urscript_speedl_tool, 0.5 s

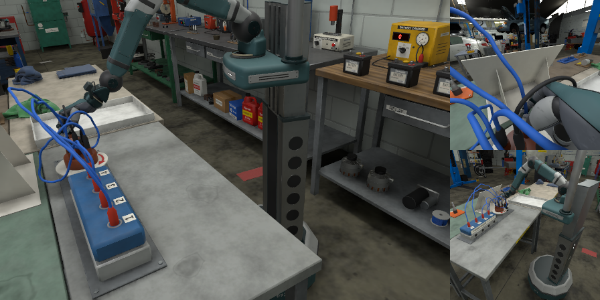R -545 428 1001, -18 72 -66, -95 4 30, 0, tips 18 44 122, 18 51 123, 6 45 63. Base. Camera 1414, -2 45 89, 100 5 0

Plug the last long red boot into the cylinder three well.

speedl(in_tool([0.019, 0.001, -0.020, 0.00, 0.00, 0.00]), a=5)
rq_move(254)
set_thumb([0.001, 0.003, 0.000])
set_index([0.000, -0.002, -0.001])
set_middle([0.000, 0.000, 0.000])
set_base([0.000, 0.000, 0.000])
